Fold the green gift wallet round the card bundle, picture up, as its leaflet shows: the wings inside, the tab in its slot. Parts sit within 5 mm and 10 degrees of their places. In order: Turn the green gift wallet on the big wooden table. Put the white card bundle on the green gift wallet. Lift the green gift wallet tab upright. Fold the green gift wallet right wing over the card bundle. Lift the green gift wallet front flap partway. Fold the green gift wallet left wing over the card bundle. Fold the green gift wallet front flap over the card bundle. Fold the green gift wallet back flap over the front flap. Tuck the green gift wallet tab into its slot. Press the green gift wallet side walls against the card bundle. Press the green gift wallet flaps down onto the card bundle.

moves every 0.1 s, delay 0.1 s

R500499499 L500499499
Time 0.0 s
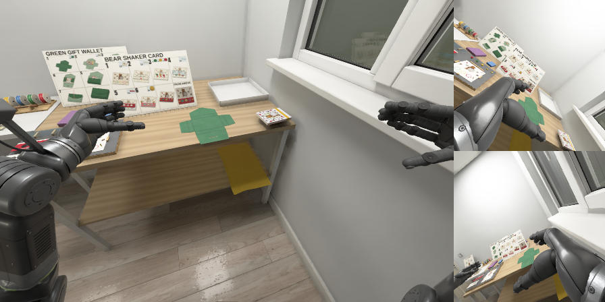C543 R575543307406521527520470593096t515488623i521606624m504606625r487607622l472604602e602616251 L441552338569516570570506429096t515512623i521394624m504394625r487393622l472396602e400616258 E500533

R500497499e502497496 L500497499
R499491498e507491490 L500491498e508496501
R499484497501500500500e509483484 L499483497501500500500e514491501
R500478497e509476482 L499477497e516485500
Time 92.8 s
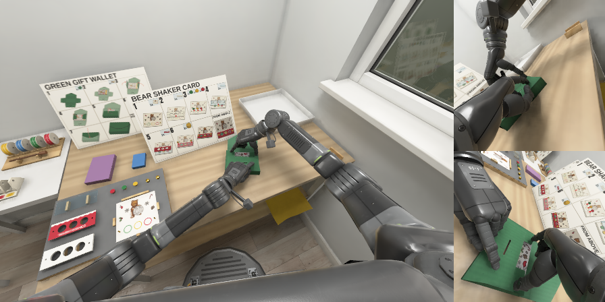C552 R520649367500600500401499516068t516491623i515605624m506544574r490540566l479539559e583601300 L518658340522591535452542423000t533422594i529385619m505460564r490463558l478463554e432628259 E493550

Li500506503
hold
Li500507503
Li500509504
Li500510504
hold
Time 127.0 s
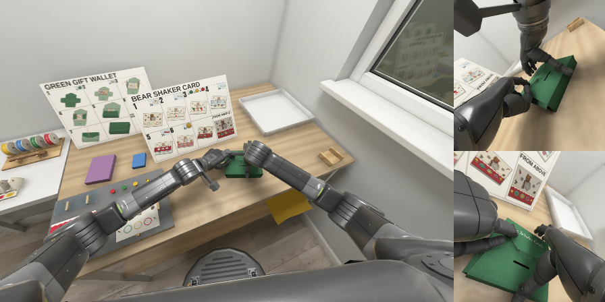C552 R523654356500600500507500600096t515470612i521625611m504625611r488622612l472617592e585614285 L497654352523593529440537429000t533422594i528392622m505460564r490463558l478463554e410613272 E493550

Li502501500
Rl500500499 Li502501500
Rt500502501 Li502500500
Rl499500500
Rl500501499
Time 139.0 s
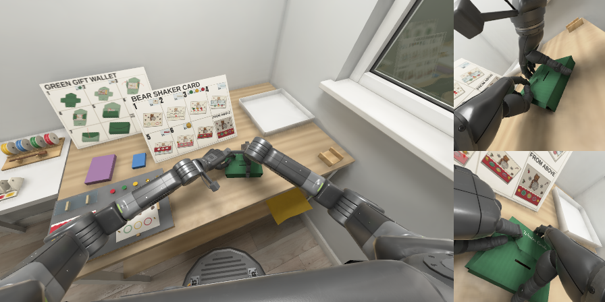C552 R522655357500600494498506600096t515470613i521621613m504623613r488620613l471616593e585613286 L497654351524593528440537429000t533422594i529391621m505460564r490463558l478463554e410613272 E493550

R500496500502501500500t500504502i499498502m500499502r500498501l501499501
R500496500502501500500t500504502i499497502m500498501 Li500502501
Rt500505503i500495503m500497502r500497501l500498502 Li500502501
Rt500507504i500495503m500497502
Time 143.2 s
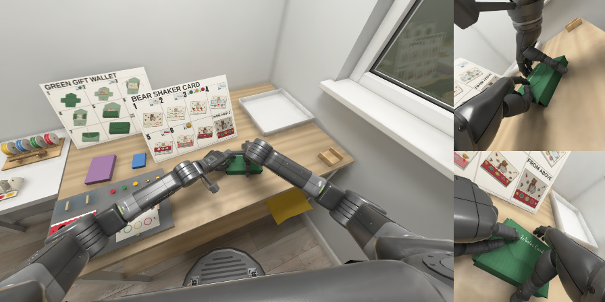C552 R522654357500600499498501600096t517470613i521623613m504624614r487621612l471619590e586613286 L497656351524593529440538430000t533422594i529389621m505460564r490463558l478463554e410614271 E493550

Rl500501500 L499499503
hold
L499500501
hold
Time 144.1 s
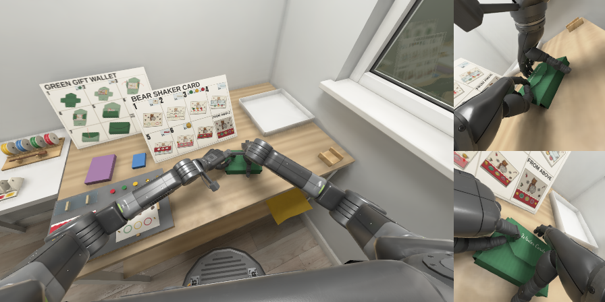C552 R522654357500600499498501600096t515469612i521624612m504625613r487625610l471619590e586613285 L497654352524593529440537429000t533422594i528391621m505460564r490463558l478463554e410613272 E493550

L500496499
hold
hold
L500499499
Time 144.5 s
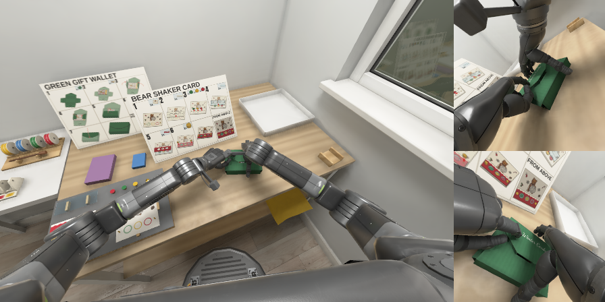C552 R522654357500600499498501600096t515469612i521624612m504625613r487625610l471619590e586613285 L497653352523593528440537429000t533422594i528390621m505460564r490463558l478463554e410613272 E493550

Li501501501
hold
hold
Li501502500
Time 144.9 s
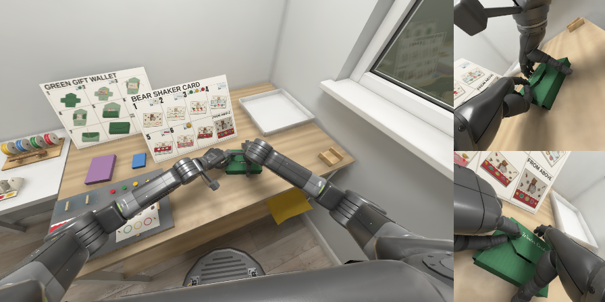C552 R522654357500600499498501600096t515469612i521624612m504625613r487625610l471619590e586613285 L497653352523593528440537429000t533422594i528390622m505460564r490463558l478463554e410613272 E493550

Li502501500
L500499500i502502500
L500498500
L500497500
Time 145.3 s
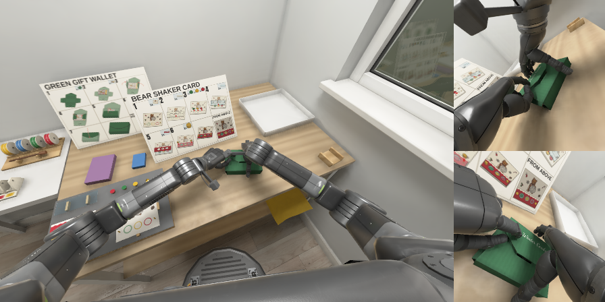C552 R522654357500600499498501600096t515469612i521624612m504625613r487625610l471619590e586613285 L497653352524593528440537429000t533422594i529391621m505460564r490463558l478463554e410613272 E493550

L500496500
Li500501501
hold
Li499500500
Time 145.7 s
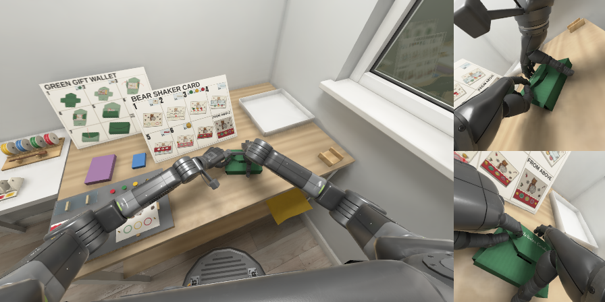C552 R522654357500600499498501600096t515469612i521624612m504625613r487625610l471619590e586613285 L497652352523593528440537429000t533422594i530391622m505460564r490463558l478463554e410613273 E493550

hold
hold
hold
L500501499
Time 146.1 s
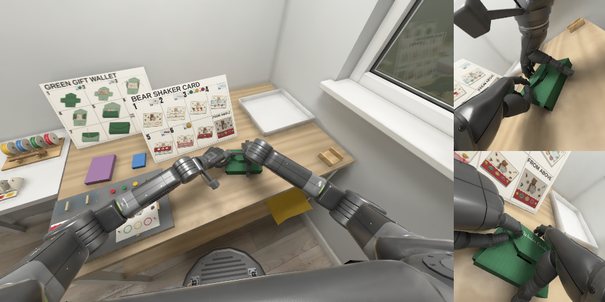C552 R522654357500600499498501600096t515469612i521624612m504625613r487625610l471619590e586613285 L497652352523593528440537429000t533422594i529391621m505460564r490463558l478463554e410613273 E493550

L500503499i500500501
L500505499
L500505499
L500505498
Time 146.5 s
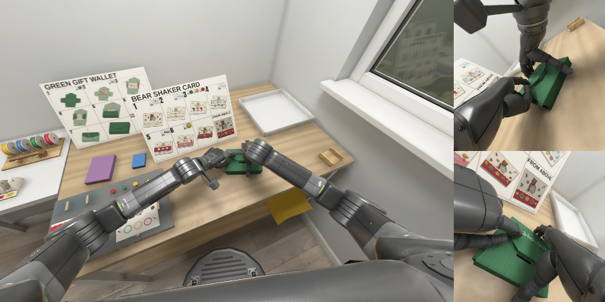C552 R522654357500600499498501600096t515469612i521624612m504625613r487625610l471619590e586613286 L497654353524593529440537429000t533422594i528389621m505460564r490463558l478463554e410613272 E493550

L500505498
L500507498i501502500
L500507498
Li502505501
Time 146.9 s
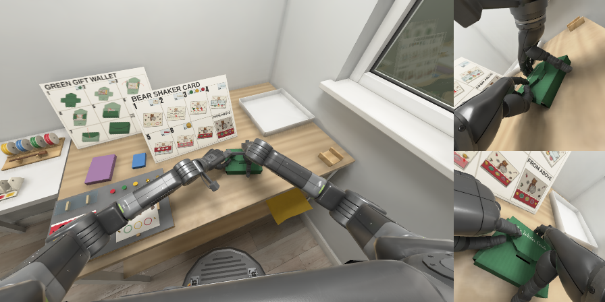C552 R522654357500600499498501600096t515469612i521624612m504625613r487625610l471619590e586613286 L497655353524593529440538429000t533422594i528385620m505460564r490463558l478463554e411614272 E493550

hold
Li502506502
L500501499
Li502506502
Li501506502
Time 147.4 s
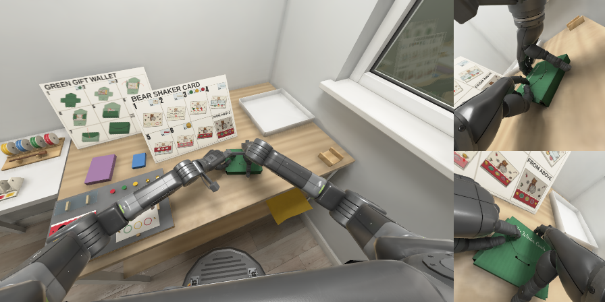C552 R522654357500600499498501600096t515469612i521624612m504625613r487625610l471619590e586613286 L497656353524593529440538429000t533422594i529387620m505460564r490463558l478463554e411614271 E493550

hold
Li501506503
R500499500t500505503i500495504m500496504r500495504l501497503 L500500498
R500500502501499500500 L500498498i501507503
Ri500495504m500495504 L500497499i500508503
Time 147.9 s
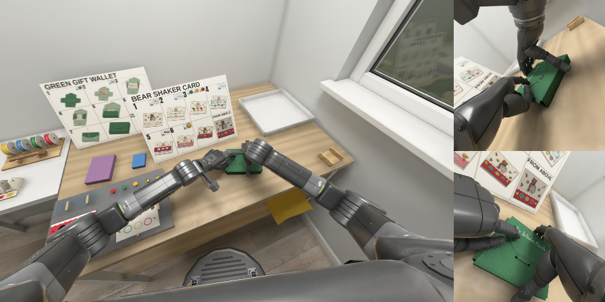C552 R522654358500600499498501600096t515471613i521622614m504623615r487623612l471618592e586613286 L497656353524593529440538429000t533422594i529388621m505460564r490463558l478463554e411614272 E493550

R500499501t500501501l500499501 L500496500
Rt500501500i500499500m500499500r500495503l500496504 L500496500
R500499500t500503501i500498500m500499499
L499499499
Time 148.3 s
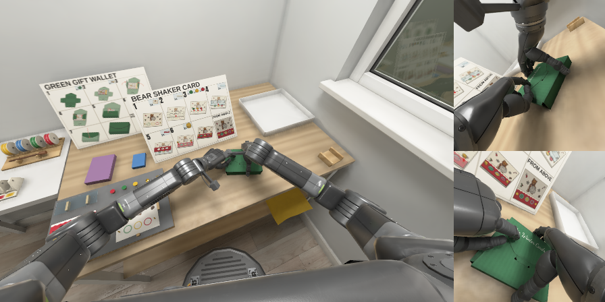C552 R522654358500600500497500600096t515474615i521618616m504619617r487618615l472614595e586613286 L497654353524593528440537429000t533422594i529393623m505460564r490463558l478463554e410613272 E493550

Rt500504502i500496502m500497501r500496503l500497502
Rt500505502m500497502 Li499503500
R500498499t500505503r500499500 Li499502500
R500498499t500506503i500496503m500498502r500497501l500499501 Li499501500
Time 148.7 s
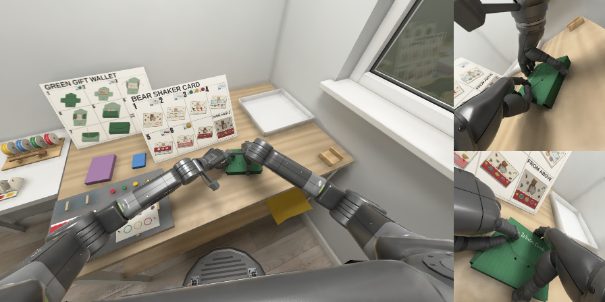C552 R522654358500600500497500600096t515477616i521616617m504616618r487615617l472610598e586613286 L497654353524593528440537429000t533422594i529393622m505460564r490463558l478463554e410613272 E493550

Rt500506503i500494503m500498502l500498501
Rt500507503i500493504m500497502r500498501l500498502 Li500501500
Rr500498501l500497502 Li500501500
Rt500503501i500495503m500498501 Li500501500
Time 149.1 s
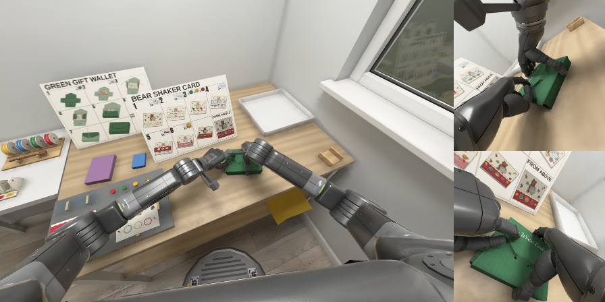C552 R522654358500600500497500600096t515479618i521615618m504613620r487615617l472609599e586613286 L497654353524593529440537429000t533422594i529392622m505460564r490463558l478463554e410613272 E493550

Rt500501501i500496502m500500501
Rt500500499i500497501
Rt500499499 Li499502501
Rt500498499i500498501
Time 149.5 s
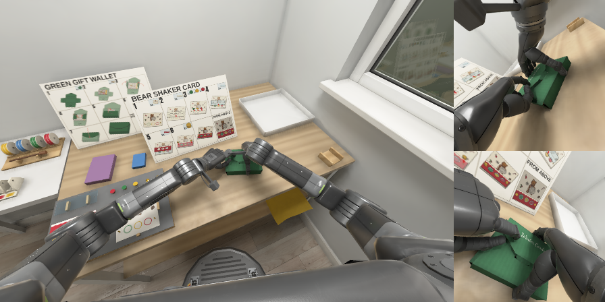C552 R522654358500600500497500600096t515479618i521615619m504613621r488614618l472607600e586613286 L497654353524593529440537429000t533422594i529392621m505460564r490463558l478463554e410613272 E493550

Rm500501499
Li499501501
hold
Li500500501
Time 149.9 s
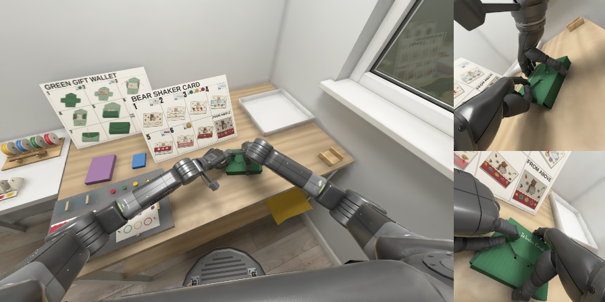C552 R522654358500600500497500600096t515477617i521616618m504614621r487614617l472607600e586613286 L497654352524593529440537429000t533422594i529391622m505460564r490463558l478463554e410613272 E493550

Rr500499500
Ri500498501
Rt500501500i500497501 Li500499500
Rt500504502i500495503m500498501
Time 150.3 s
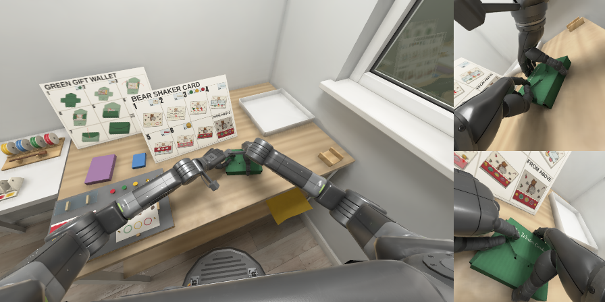C552 R522654358500600500497500600096t515477617i521616618m504614621r487614617l472607600e586613286 L497654352524593529440537429000t533422594i529390622m505460564r490463558l478463554e410613272 E493550

R500498499t500508503i500492503m500497501
Rt500511504i499491504m500496501r500498501
Rt500507502i500493502m500498500
R500499499t500504501i500495502m500498501r500499500l500499501
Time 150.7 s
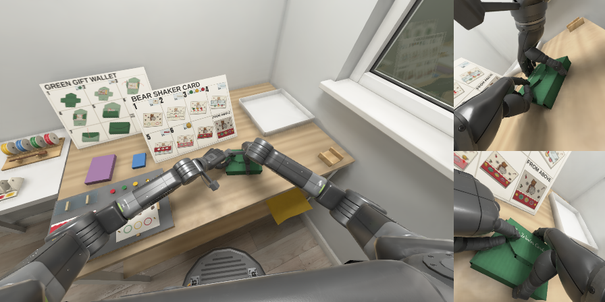C552 R522654358500600500497500600096t515481619i521614619m504612621r487613618l472607600e586613286 L497654353524593529440537429000t533422594i529389622m505460564r490463558l478463554e410613272 E493550

Rt500501501i500496502m500499501 Li499502500
Rt500499500i500498502r500501500
Rt500498499i500498501r500502499 Li500501499
Rt500498499m500501500 L500502500i499502500
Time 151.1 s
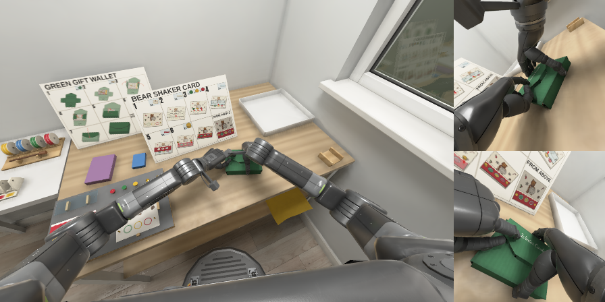C552 R522653358500600500497500600096t515481619i521614620m504611622r487614617l472606601e586613286 L497654353524593529440537429000t533422594i529389621m505460564r490463558l478463554e410613272 E493550

L500504499i499503500
Rr500501500 L500505498
Rr500501500 L499505497
L499506497
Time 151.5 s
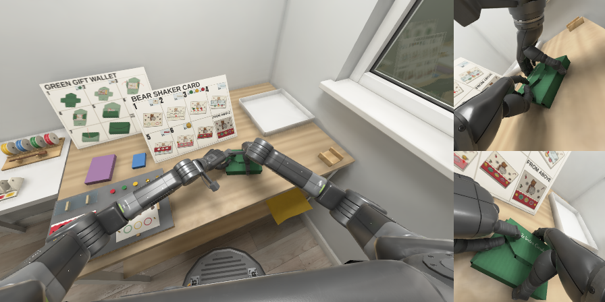C552 R522653358500600500497500600096t515479618i521614619m504612622r487615617l472606601e586613286 L497655352524593529440538429000t533422594i528387619m505460564r490463558l478463554e411614272 E493550

L500506497
Ri500498501 Li500507503
L500504498i501508504
Rt500500499 Li501509504
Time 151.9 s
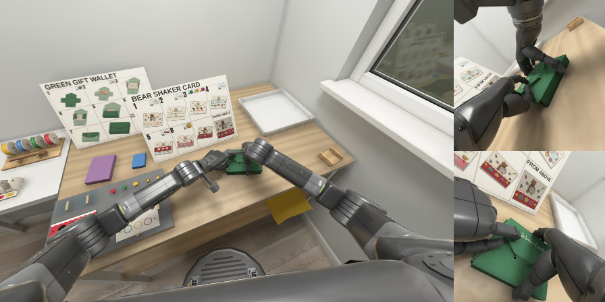C552 R522654358500600500497500600096t515479618i521615619m504613622r487616617l472606601e586613286 L497656352524592529440538429000t533422594i528384618m505460564r490463558l478463554e411614271 E493550

hold
Li502509504
Rt499501501i500496502 L500503498i502510504
Rt499504502i500494503r500499500 Li502510505
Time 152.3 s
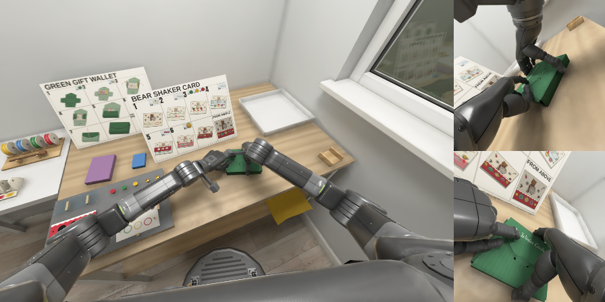C552 R522654358500600500497500600096t516478617i521617618m504613622r487616617l472606601e586613286 L497657352524593529441538429000t533422594i528385619m505460564r490463558l478463554e411614271 E493550

Rt499506503i500492503 Li501512505
Rt499505502i500493503 Li501513505
Rt500504502i500494503 Li501515505
R500500500t500502501i500497501 Li501515505
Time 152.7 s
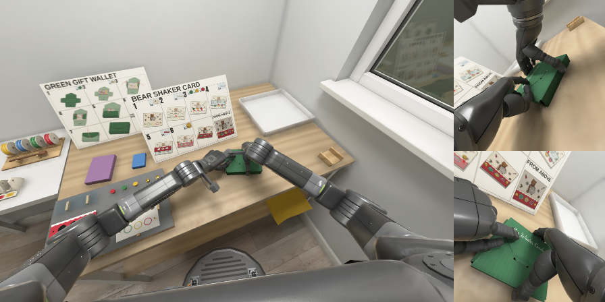C552 R522654358500600500497500600096t515478618i521616619m504613622r487615616l472606601e586613286 L497656352524592529441538429000t533422594i529387620m505460564r490463558l478463554e411615271 E493550

R500501500t500501500i500499500m499500500 Li501515505
R499502500t498500499i500501499m500501499r500501499l500501499 L500502498
Rt500499499i500502499m500502499r500502499l500502498 L500500498i501515504
Rt503497498i500502498m500503498r500503498l500503498 L499498499
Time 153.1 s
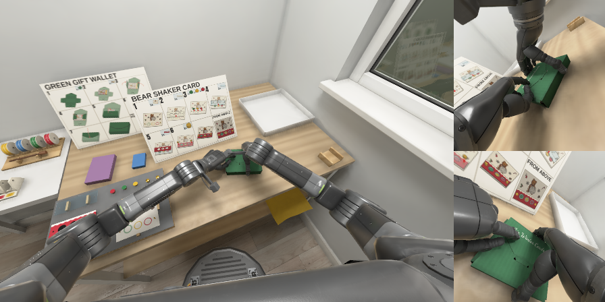C552 R522654358500600500497500600096t515477617i521618618m504614621r487616616l472606601e586613286 L497656353524592530441538429000t533422594i529389621m505460564r490463558l478463554e411615271 E493550

R500500500t497497498i500503498m500504498r500504498l500504498 L499496500
Rt499497498r500502499 L499497500
Li499508502
Rt500502501i500496502m500498501r500494504l500501499 Li498507502
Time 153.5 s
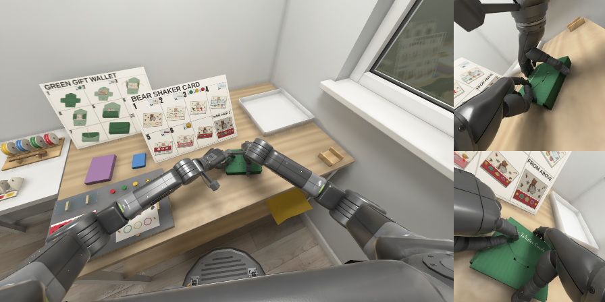C552 R522654358500600500497500600096t515473614i521621616m504618619r487619614l472609599e586613286 L497654353524593529440538429000t533422594i530396623m505460564r490463558l478463554e410614272 E493550

R500498499t500507503i500494503m500496501r500492505l500500499 Li498506502
R500497499t500510505i500493503m500495501 Li498505501
Rt500510504i500495502r500498501
Rt500510504i500495502m500497501r500497501l499501499 Li499504501
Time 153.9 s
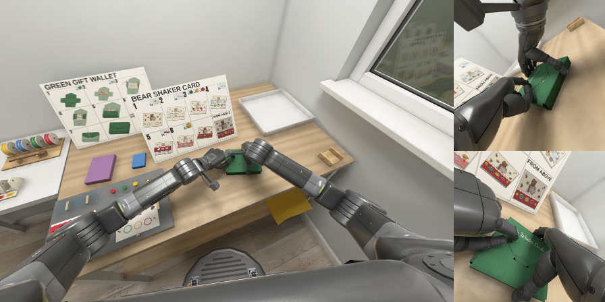C552 R522654358500600500497500600096t515476616i521616618m504614620r487614618l473606601e586613286 L497654353524593529440537429000t533422594i529396623m505460564r490463558l478463554e410613272 E493550

Rr500496501 Li499502501
Rt500507502i500494502 L499500499i499502501
Rt499505502i500495502r500497501 L499499498i499501500
Rt499502501i500496502r500498501 Li499501500
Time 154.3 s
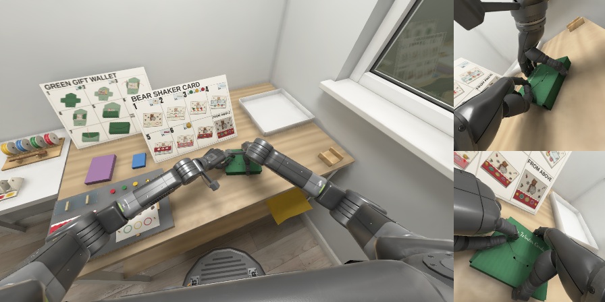C552 R522654358500600500497500600096t516479618i521616618m504613621r487615617l472605602e586613286 L497654353524593529440537429000t533422594i528395623m505460564r490463558l478463554e410613272 E493550

Rt498500500i500497502m500499501r500497501 L499500498i499500500
Rt499499499i500499501r500499501 L499500499i499500500
Rt499502500i500497501r500497501 Li500499500
Rt499505502i500496502m500499500
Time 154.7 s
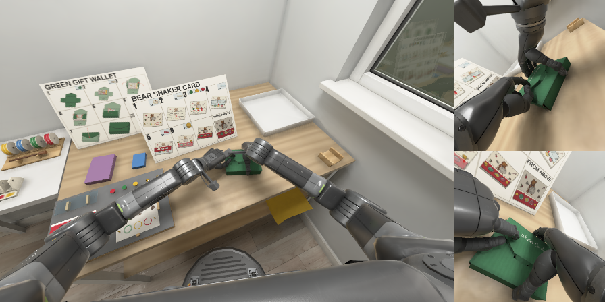C552 R522654358500600500497500600096t515479618i521615619m504612621r487614618l472605602e586613286 L497654352524593529440537429000t533422594i528392622m505460564r490463558l478463554e410613272 E493550

R500498499t499506502i500494503m500497501r500496501l500502499
Rt499506503
Rt499506502i500493503m500497502l500501500 Li500501500
Rt500504501i500496502r500499501l500499501 Li500501500
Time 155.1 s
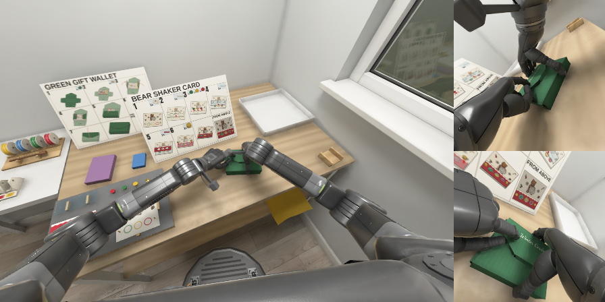C552 R522653358500600500497500600096t515482619i521612620m504611622r487611619l472606601e586613286 L497654352524593529440537429000t533422594i529391622m505460564r490463558l478463554e410613272 E493550

Rt500502500r501500500 L500500500i499500500
Rt500500499i500499501 Li499500500
Rt500499499i500499500m500499500r500499500
Rt500499500r500501500
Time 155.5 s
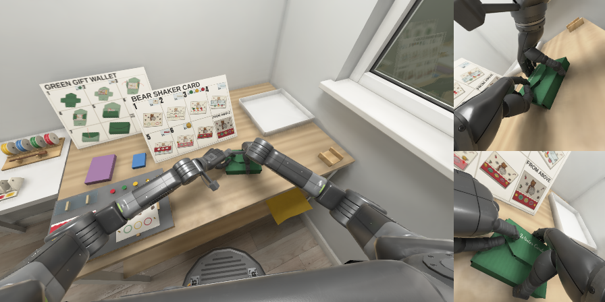C552 R522653358500600501497499600096t515482619i521612621m504610623r488611619l473604602e586613286 L497654352524593529440537429000t533422594i529390621m505460564r490463558l478463554e410613272 E493550

Rt500499500i500499500
Rt500499500
Rm500499500
Li500501501
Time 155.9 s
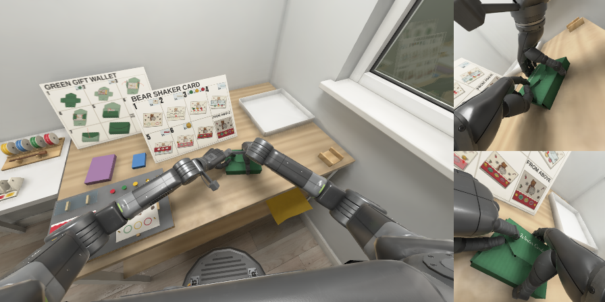C552 R522653358500600500497500600096t515481618i521613620m504611623r488612619l473604603e586613286 L497654352524593528440537429000t533422594i528390621m505460564r490463558l478463554e410613272 E493550

Ri500499500m500500501
hold
hold
Ri500500501m500499500
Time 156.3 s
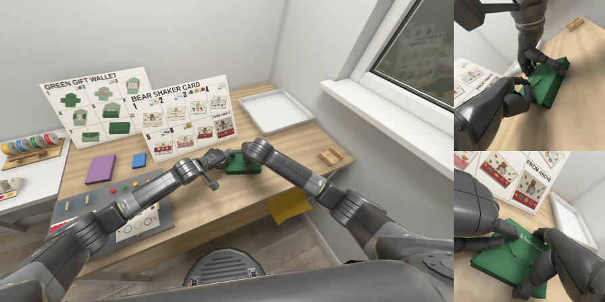C552 R522653358500600500497500600096t515480618i521613620m504611623r488612619l473604603e586613286 L497654352524593528440537429000t533422594i529390622m505460564r490463558l478463554e410613272 E493550

Li501500500
R499501500t500497499i500502499m500503497r500503498l499505497
R499502501t498494497i500505496m500508494r500508495l500508494
R500503502t500492496i500508494m500511492r500508494l500511492 L500498501i500499500
R500502502t501493496i500507495r500508494 L500497503i500499499
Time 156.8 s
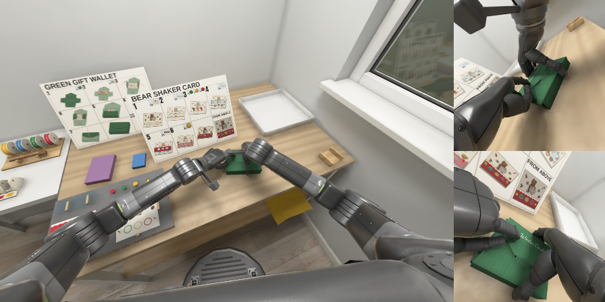C552 R522654359500600500497500600096t515478618i521615619m504614621r488615617l472607600e586613286 L497654352523593528440537429000t533422594i529390622m505460564r490463558l478463554e410613272 E493550

Rt501496497 L500497504i500500499
Rl499505496 L500498505
R500499500l499505496 L500499505i500501500
L500499505
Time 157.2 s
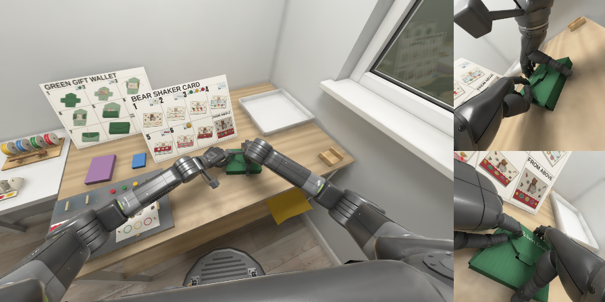C552 R522655359500600500497500600096t515471613i521622614m504622615r488623611l472616594e586613286 L497653354523593528440537429000t533422594i529389621m505460564r490463558l478463554e410612273 E493550

L499501503i500502501
L499502501
L500503499i499502501
L500502499i499501501
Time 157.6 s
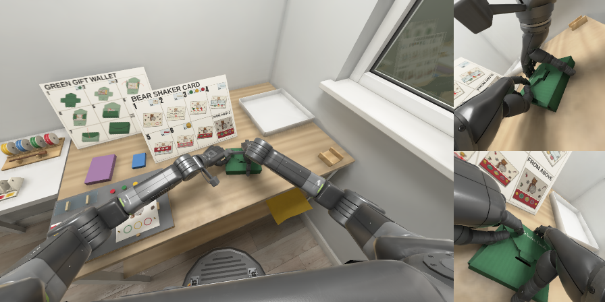C552 R522655359500600500497500600096t515471613i521622614m504622615r488623611l472618592e586613286 L497654356524593528440537429000t533422594i529390621m505460564r490463558l478463554e411612274 E493550

hold
Rt500501500
hold
Li500502501
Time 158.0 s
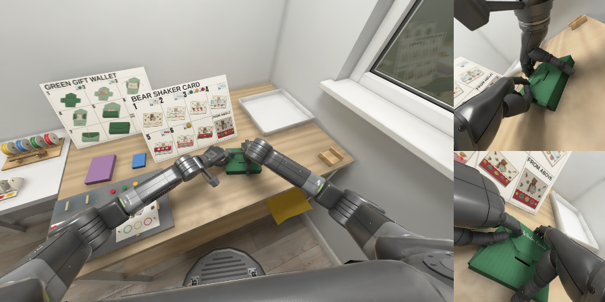C552 R522655359500600500497500600096t515472613i521622614m504622615r488623611l472618592e586613286 L497654356524593528440537429000t533422594i529390621m505460564r490463558l478463554e411612274 E493550

hold
Rt501499499
Rt501498499 Li500501500
R500498499t501500500i500498501m500498501r500495504l500497502 L500500499
R500497498t501505502m500499500r500494505l500496504 L500500498
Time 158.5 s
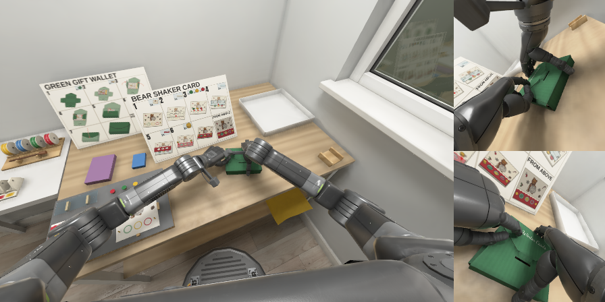C552 R522655359500600500497500600096t514471613i521622614m504622615r488623611l472618592e586613286 L497654356524593528440537429000t533422594i529390622m505460564r490463558l478463554e411612274 E493550

R500496498t500508504i500496502m500499500r500497502l500499501e503497502 Li499501500
Rt500509504i500495502m500499500r500498501l499500500
Rt500507504r500497501 L500500498
Rt500506503i500496502m500498501r500498501l500499501
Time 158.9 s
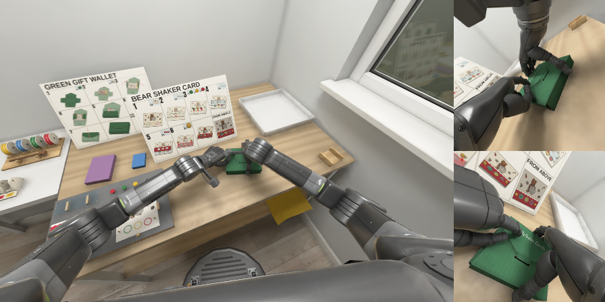C552 R522654359500600500497500600096t515477616i521619615m504621615r488619614l472615595e586612286 L497655355524593528440537429000t533422594i529390621m505460564r490463558l478463554e411612274 E493550

R499499499
R499498499 L499499499
Ri500497502m500499501l500499500 Li500502501
R500498499i500496502m500499501r500498501l500499501
